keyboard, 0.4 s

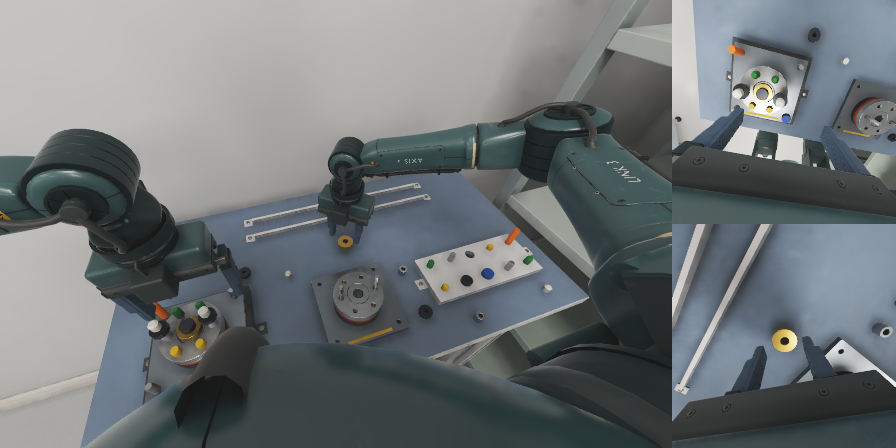R 21 482 404, 0 100 0, 93 0 -38, 51. L -198 342 172, 0 100 0, 95 -1 31, 107. Base. Camera 532, 0 74 67, 100 0 0

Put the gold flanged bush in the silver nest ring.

R> d1 f21 w1
